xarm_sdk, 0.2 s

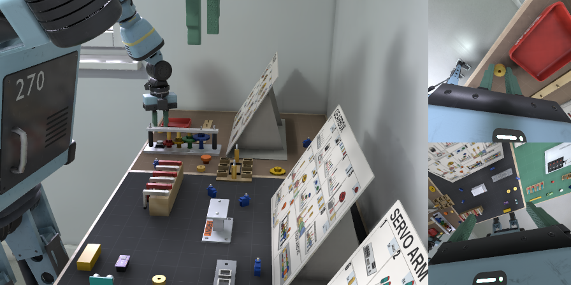R 430 -42 479, 0 0 -100, 0 -100 0, 110. L 69 717 29, -1 0 -100, 83 55 -1, 24. Base. Camera 650 -871 600, -22 91 -35, 97 24 0
right.set_servo_cartesian([430.0, -42.3, 478.7, -180.0, 0.0, 0.0])
right.set_gripper_position(850)
left.set_servo_cartesian([68.9, 716.6, 29.1, -179.7, -0.1, 123.7])
left.set_gripper_position(189)
base.move(0.0, 0.0, 0.0)

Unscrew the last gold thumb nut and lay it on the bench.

right.set_servo_cartesian([429.9, -42.5, 478.3, -180.0, 0.0, 0.0])
left.set_servo_cartesian([68.9, 716.6, 18.1, -179.7, -0.3, 123.7])
left.set_gripper_position(101)
